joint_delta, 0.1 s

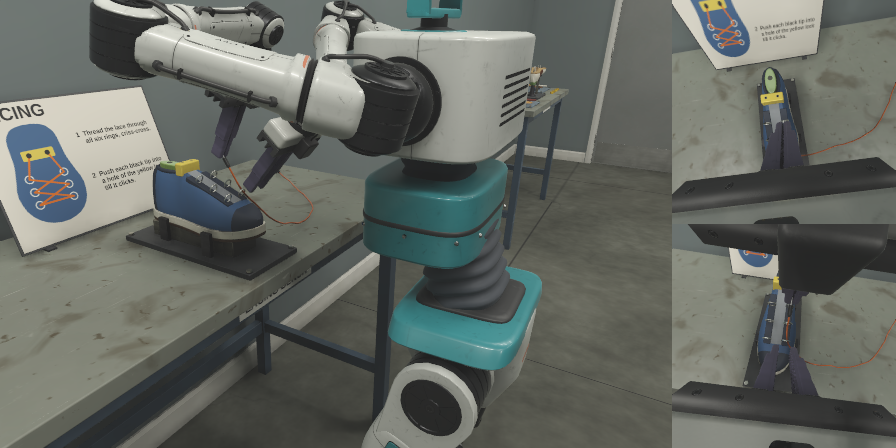R joints 108 -6 -99 117 -113 96 -54, 382 66 1009, 65 -1 -76, -3 -100 -1, 20. L joints 106 27 -89 115 80 -90 -93, 470 64 1061, 45 -1 -89, -2 -100 0, 2. Torso joints 376. Base. Camera -227 812 1301, 46 -81 -37, -86 -50 1

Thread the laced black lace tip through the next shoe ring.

R508506504486501495480500 L490496511447554491450498 B500500500
